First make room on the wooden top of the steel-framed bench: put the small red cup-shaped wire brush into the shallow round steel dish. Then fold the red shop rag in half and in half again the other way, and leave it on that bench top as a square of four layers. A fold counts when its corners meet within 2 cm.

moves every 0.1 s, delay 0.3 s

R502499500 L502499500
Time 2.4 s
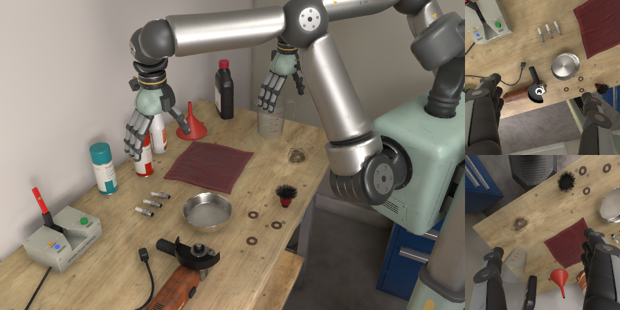C536 R542647535500600500423500436126t500425645i523574647m500574647r477574647e621572535 L462637460500600499577500564126t500576645i523426647m500426647r477426647e541565458

hold
R502497500
R502494499e498495500 Le498497505
R502491499e498492501 L502500499e497494508
R502489500e498490501 Le497493510
R502487500e498489500 L502500500e497493510
R501484500e498486499 Le497492511
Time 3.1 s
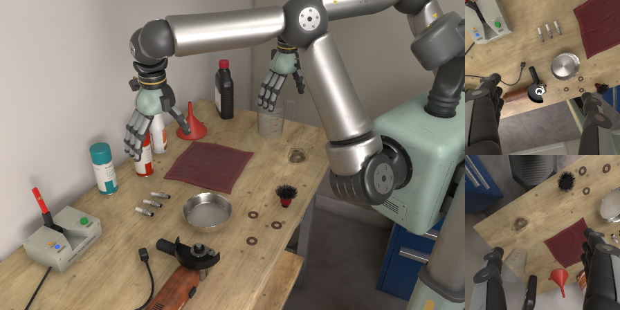C536 R542645535500600500423500437126t500425645i523574647m500574647r477574647e621571535 L462637460500600499577500564126t500576645i523426647m500426647r477426647e541565459

R501482500e498484499 Le496491511
R502481500e498482500 Le495489512
R502480499e498481500 Le495488512
R502479499e498481500 Le495489512
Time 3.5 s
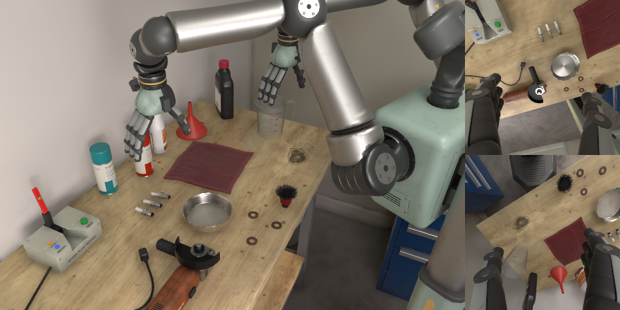C536 R542639535500600500423500437126t500425645i523574647m500574647r477574647e621563535 L462637460500600499577500564126t500576645i523426647m500426647r477426647e540560464

R502478500e498481499 Le495489511
R502478500e498480499 L502500500e494489510
R502478500e498480499 Le494489510
R502478499e498480499 Le494489510
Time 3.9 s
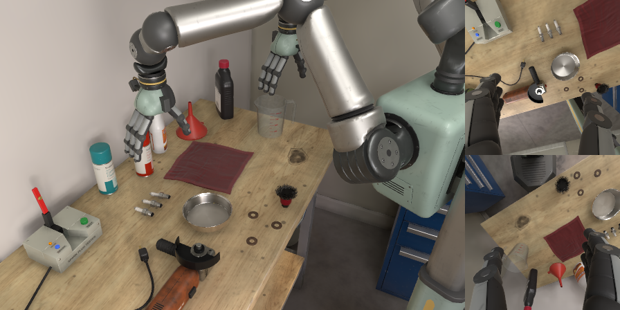C536 R542630535500600500423500436126t500425645i523574647m500574647r477574647e621554535 L462637460500600499577500564126t500576645i523426647m500426647r477426647e538554469

R502479499e498481500 Le494489509
R502480500e498481501 Le493489508
R502482500e498482501 Le493490507
R502484500e498485500 Le494492506
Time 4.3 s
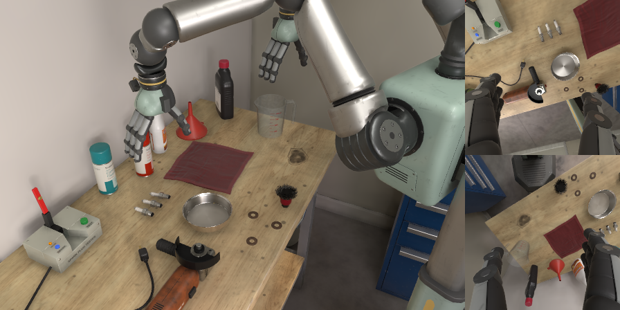C536 R542620535500600500423500436126t500425645i523574647m500574647r477574647e621545535 L462637460500600499577500564126t500576645i523426647m500426647r477426647e537549473

R502485500e498488499 Le495493505
R502487500e498489499 L502498500e495494504
R502490499e498492499 Le496496503
R502492499e498495500
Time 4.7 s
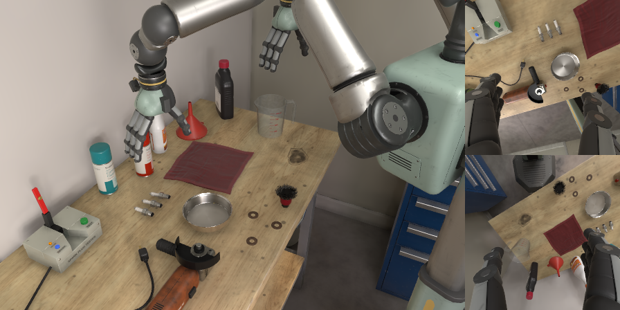C536 R542613535500600500423500436126t500425645i523574647m500574647r477574647e621537535 L462637460500600499577500564126t500576645i523426647m500426647r477426647e535545476

R502495500 L502498500
hold
hold
hold
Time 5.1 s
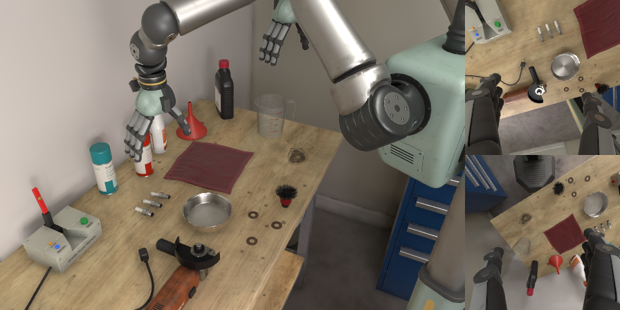C536 R542609535500600500423500436126t500425645i523574647m500574647r477574647e621534535 L462637460500600499577500564126t500576645i523426647m500426647r477426647e534543477

hold
L501499501501501501500
L499500504503503502500
L496502508505505504500
L492503512508508506500
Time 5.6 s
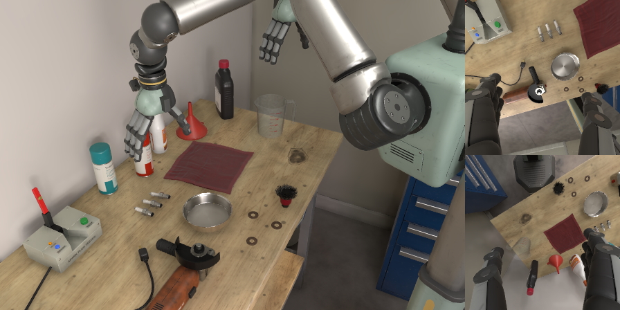C536 R542609535500600500423500436126t500425645i523574647m500574647r477574647e621534535 L462637460500600500577500563126t500576645i523426647m500426647r477426647e534543477

L490503516510510508500e495505502
L488502518512512511500e495506504
L485501521513513514500e495506503
L483498523513514516500e495506502
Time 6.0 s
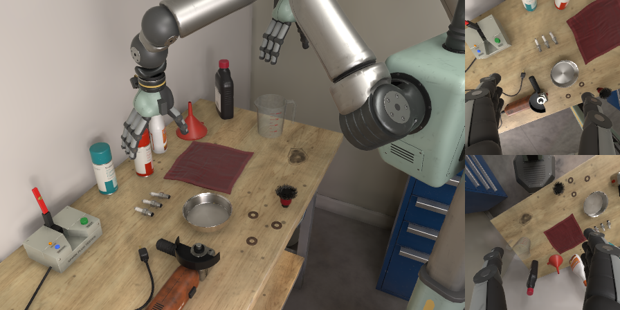C536 R542609535500600500423500436126t500425645i523574647m500574647r477574647e621534535 L459638465494599509583500556126t500576645i523426647m500426647r477426647e533543477

L482494524514515519500e495506502
L481489523514514522500e494507503
L480485521513513524500e494508503
L480481519512512526500e494508503
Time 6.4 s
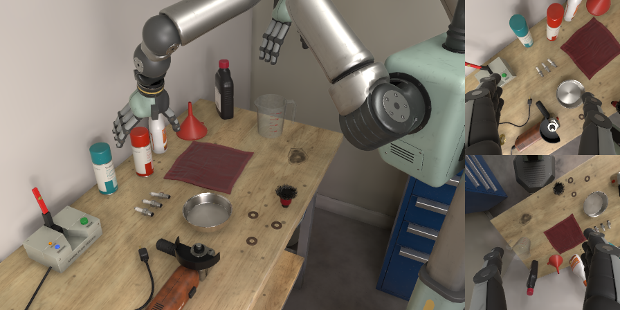C536 R542609535500600500423500436126t500425645i523574647m500574647r477574647e621534535 L449638476474591533592513536126t500576645i523426647m500426647r477426647e531546478

L480477515511511527500e493508502
L481473511510508528500e493508502
L483472507509506528500e494508503
L486470503507504527500e495508503
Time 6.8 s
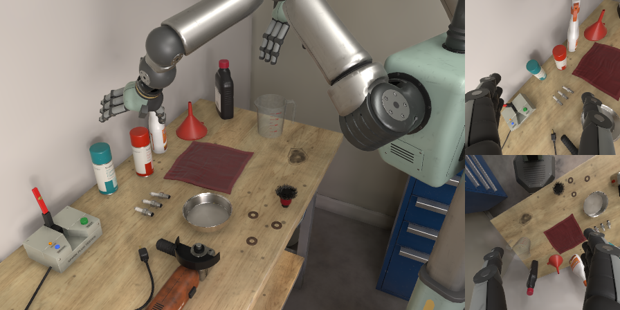C536 R542609535500600500423500436126t500425645i523574647m500574647r477574647e621534535 L439630485452569554587543523126t500576645i523426647m500426647r477426647e529549480

L488471499505502526500e495507503
L490472497504500524500e496507503
L493474495503499521500e496506502
L495478494502498518500e497506502
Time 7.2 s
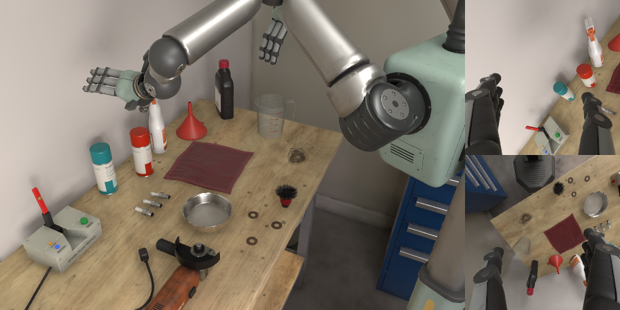C536 R542609535500600500423500436126t500425645i523574647m500574647r477574647e621534535 L431617487434540563565572523126t500576645i523426647m500426647r477426647e527551481

L497482494502498514500e497505502
L499486495502498510500
L500491496501499506500
L501495498500499503500
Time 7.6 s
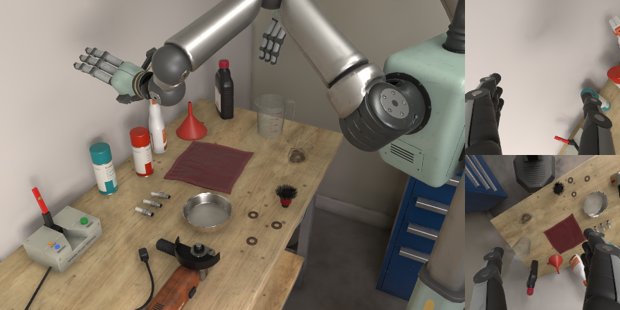C536 R542609535500600500423500436126t500425645i523574647m500574647r477574647e621534535 L428608485424519563543586526126t500576645i523426647m500426647r477426647e526553481

hold
hold
hold
hold
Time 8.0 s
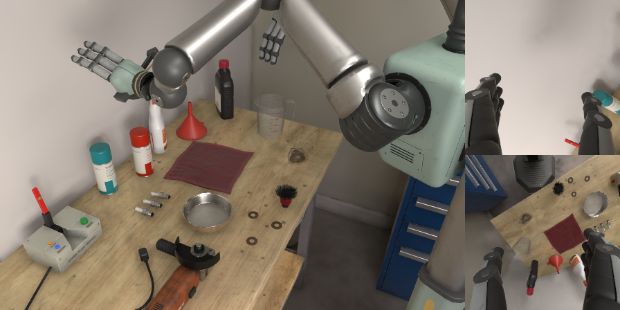C536 R542609535500600500423500436126t500425645i523574647m500574647r477574647e621534535 L427605484422514561538589527126t500576645i523426647m500426647r477426647e526553481

L503499499
L504498499
L504497499
hold
hold
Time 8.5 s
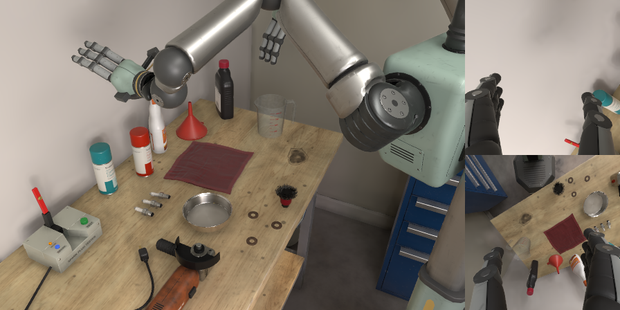C536 R542609535500600500423500436126t500425645i523574647m500574647r477574647e621534535 L428605484422514561538588527126t500576645i523426647m500426647r477426647e527553481

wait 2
L501499499500500501500
L501498498
L500497498500499502500
L499496498500498503500
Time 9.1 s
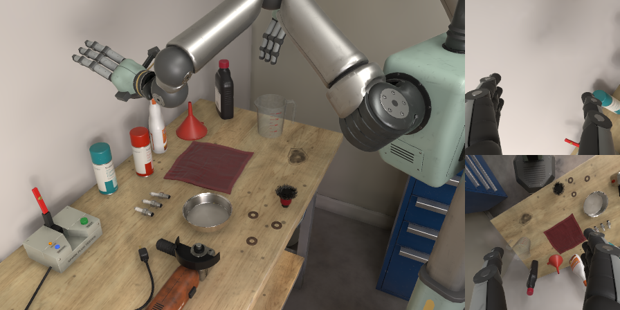C536 R542609535500600500423500436126t500425645i523574647m500574647r477574647e621534535 L428605484422514561537589527126t500576645i523426647m500426647r477426647e527553481

L498496498500498503500e500506505
L497495497500498503500e499507506
L496494496500498504500e499507506
L496494496501498505500e500507506
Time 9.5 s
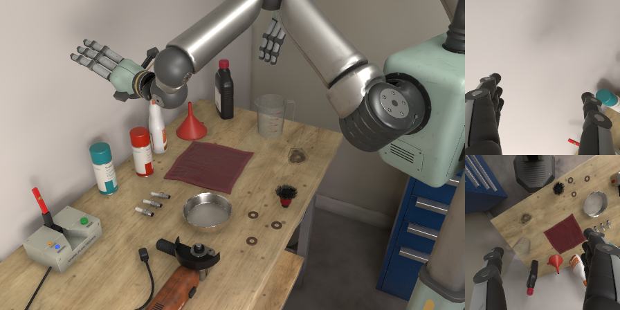C536 R542609535500600500423500436126t500425645i523574647m500574647r477574647e621534535 L426604483421511560534590528126t500576645i523426647m500426647r477426647e527554482

L496493496501497506500e501508506
L496491495500497507500e502508508
L496489495500497508500e501509508
L495488495500497509500e501510508
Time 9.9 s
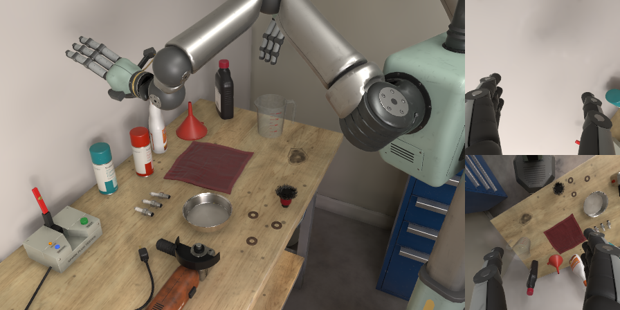C536 R542609535500600500423500436126t500425645i523574647m500574647r477574647e621534535 L423602481418505557526592530126t500576645i523426647m500426647r477426647e526557485

L496488494500498509500e501512509
L497487494500498510500e501513509
L497487493499499511500e501514509
L498487492497499511500e499516509
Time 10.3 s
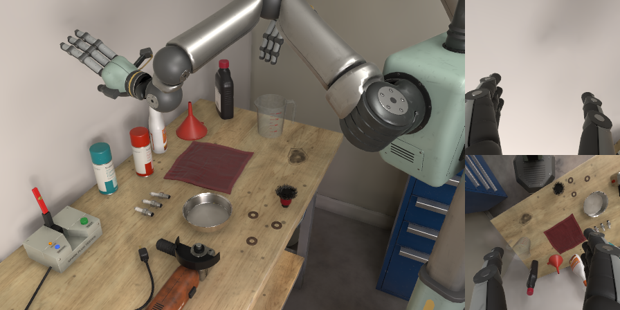C536 R542609535500600500423500436126t500425645i523574647m500574647r477574647e621534535 L420597480416495554514594530126t500576645i523426647m500426647r477426647e527562489

L499488490496500510500e500516507
L499489489496500508500e498517507
L499491488494500506500e497518505
L499492487493499505500e497518505
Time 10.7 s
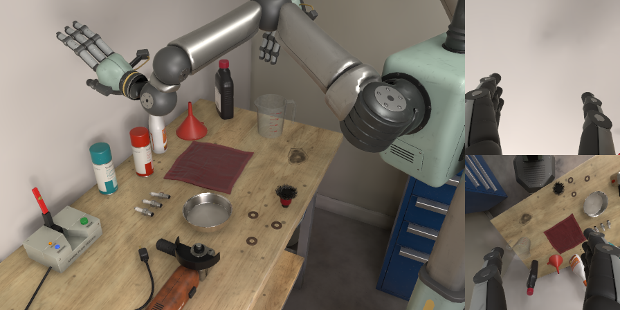C536 R542609535500600500423500436126t500425645i523574647m500574647r477574647e621534535 L418591477417484554499597526126t500576645i523426647m500426647r477426647e527571494

L499492486492498504500e497518504
L499492486492498503500e497520505
L498491487491498502500e497523503
L499489489491497502500e498523504
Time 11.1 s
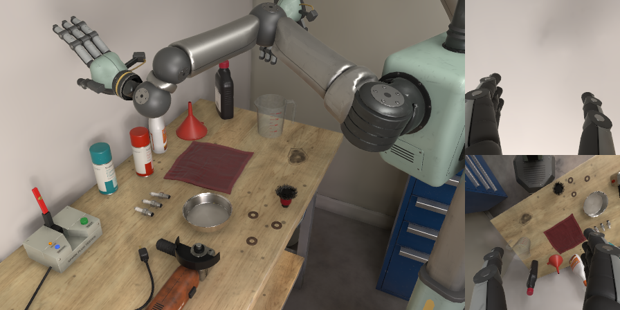C536 R542609535500600500423500436126t500425645i523574647m500574647r477574647e621534535 L417588472418484555491598516126t500576645i523426647m500426647r477426647e525582497

L500487492490497502500e499525503
L502485496490497502500e501526503
L503485501490498502500e500528502
L505485507490499502500e501530501
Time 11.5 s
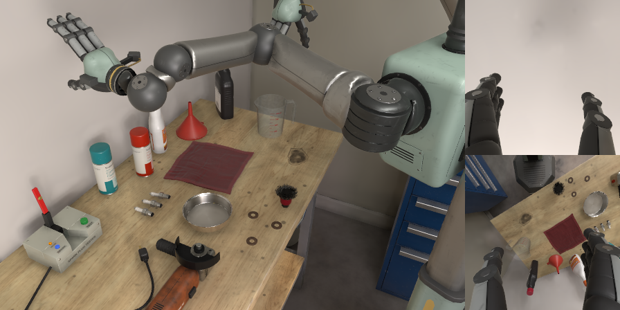C536 R542609535500600500423500436126t500425645i523574647m500574647r477574647e621534535 L416584467417490555489599501126t500576645i523426647m500426647r477426647e524595499

L506484511489499503500e502531500
L507485514489498503500
L507487514490497503500
L507488513491497503500e500534491
